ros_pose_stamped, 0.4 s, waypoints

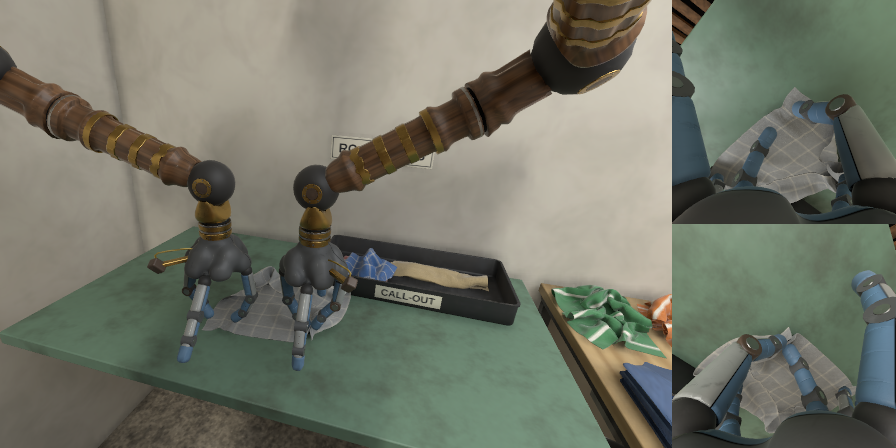R 501 -23 46, 0 0 -100, -12 99 0, 0, tips 0 -8 179, 115 0 177, -1 11 180, -115 0 177. L 474 167 39, 0 0 -100, -14 99 0, 37, tips 0 29 179, 146 0 158, 0 -28 179, -146 0 158. Base. Camera -42 -196 485, 90 22 -36, 26 -96 6
right_pose: {position: {x: 0.5012, y: -0.0232, z: 0.0460}, orientation: {x: 0.061, y: -0.998, z: 0.000, w: 0.002}}
right_gripper: {position: 0.0000}
right_thumb: {thumb_x: 0.0000, thumb_y: -0.0083, thumb_z: 0.1792}
right_index: {index_x: 0.1151, index_y: -0.0003, index_z: 0.1767}
right_middle: {middle_x: -0.0005, middle_y: 0.0108, middle_z: 0.1798}
right_ring: {ring_x: -0.1152, ring_y: 0.0000, ring_z: 0.1769}
left_pose: {position: {x: 0.4737, y: 0.1672, z: 0.0390}, orientation: {x: -0.072, y: 0.997, z: 0.000, w: 0.001}}
left_gripper: {position: 0.0373}
left_thumb: {thumb_x: 0.0000, thumb_y: 0.0286, thumb_z: 0.1789}
left_index: {index_x: 0.1456, index_y: 0.0003, index_z: 0.1580}
left_middle: {middle_x: 0.0000, middle_y: -0.0283, middle_z: 0.1788}
left_ring: {ring_x: -0.1456, ring_y: 0.0002, ring_z: 0.1579}
base: {forward: 0.0000, left: 0.0000, turn_left: 0.000}

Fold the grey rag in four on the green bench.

right_pose: {position: {x: 0.5000, y: -0.0190, z: 0.0366}, orientation: {x: 0.061, y: -0.998, z: 0.000, w: 0.001}}
right_gripper: {position: 0.0003}
right_thumb: {thumb_x: 0.0000, thumb_y: 0.0034, thumb_z: 0.1722}
right_index: {index_x: 0.1158, index_y: -0.0003, index_z: 0.1766}
right_middle: {middle_x: -0.0003, middle_y: -0.0062, middle_z: 0.1696}
right_ring: {ring_x: -0.1153, ring_y: 0.0000, ring_z: 0.1769}
left_pose: {position: {x: 0.4734, y: 0.1668, z: 0.0240}, orientation: {x: -0.071, y: 0.997, z: 0.000, w: 0.001}}
left_gripper: {position: 0.0372}
left_thumb: {thumb_x: 0.0000, thumb_y: 0.0285, thumb_z: 0.1795}
left_index: {index_x: 0.1460, index_y: 0.0003, index_z: 0.1578}
left_middle: {middle_x: 0.0000, middle_y: -0.0285, middle_z: 0.1787}
left_ring: {ring_x: -0.1462, ring_y: 0.0002, ring_z: 0.1579}
